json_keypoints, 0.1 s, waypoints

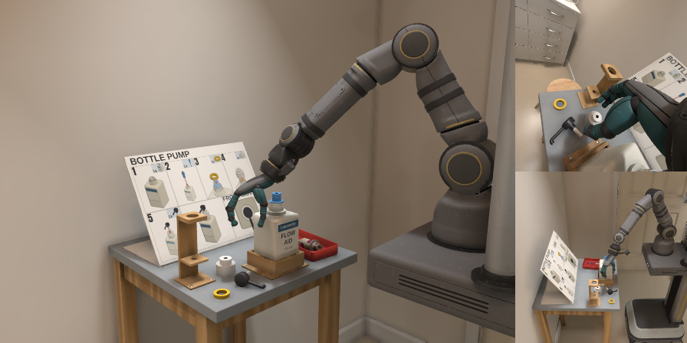R 446 257 945, -12 17 -98, 82 58 0, 47, tips 12 9 104, 18 69 105, 3 69 105. Base. Camera -284 938 1263, 70 -69 -20, -70 -71 0
{"arm": {"points": [459.7, 237.3, 1063.0, 418.2, 237.8, 945.4, 473.1, 276.7, 945.5], "thumb": [12.5, 9.4, 104.2], "index": [17.8, 69.3, 105.2], "middle": [3.5, 69.4, 105.3]}, "base": [0.0, 0.0, 0.000]}

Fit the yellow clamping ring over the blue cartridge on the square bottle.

{"arm": {"points": [452.5, 290.3, 1031.0, 418.8, 280.7, 911.5, 472.9, 320.3, 911.8], "thumb": [12.5, 9.2, 104.6], "index": [18.1, 69.3, 105.8], "middle": [3.5, 69.6, 105.4]}, "base": [0.0, -0.5, 0.000]}
